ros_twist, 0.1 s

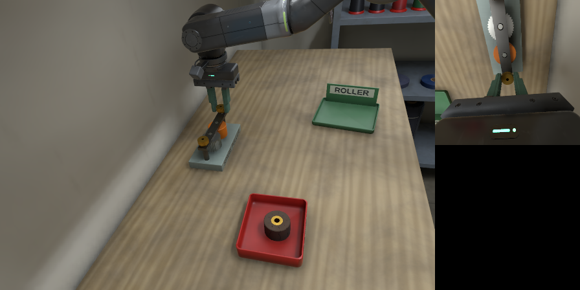R 770 -49 89, 0 0 -100, 100 0 0, 26. Base. Camera 461 625 526, 36 -71 -61, -93 -35 -14

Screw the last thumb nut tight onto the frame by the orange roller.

twist: {linear: {x: 0.000, y: 0.000, z: -0.003}, angular: {x: 0.00, y: 0.00, z: -1.92}}
gripper: {position: 0.000}
cmd_vel: {linear: {x: 0.000, y: 0.000}, angular: {z: 0.00}}
